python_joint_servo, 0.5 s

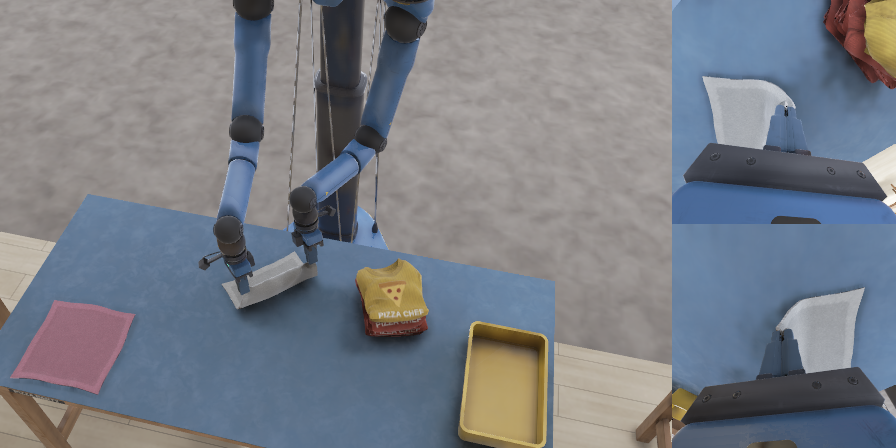R joints -7 37 47 7 -75 -126, 667 -114 127, 14 14 -98, -73 -66 -20, 4. L joints -26 15 82 -11 -93 -23, 519 51 127, 15 13 -98, 73 66 20, 3. Torso joints 799. Base. Camera 1656 352 1691, -63 -13 -77, -21 98 1
right.servo_j([-0.126, 0.644, 0.826, 0.122, -1.309, -2.203])
right.gripper.move(0.004)
left.servo_j([-0.447, 0.262, 1.437, -0.187, -1.620, -0.407])
left.gripper.move(0.003)
torso.move(0.799)
base.move(0.000, 0.000, 0.000)

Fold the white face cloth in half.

right.servo_j([-0.148, 0.750, 0.593, 0.101, -1.202, -2.190])
right.gripper.move(0.003)
left.servo_j([-0.407, 0.282, 1.374, -0.158, -1.579, -0.440])
left.gripper.move(0.001)
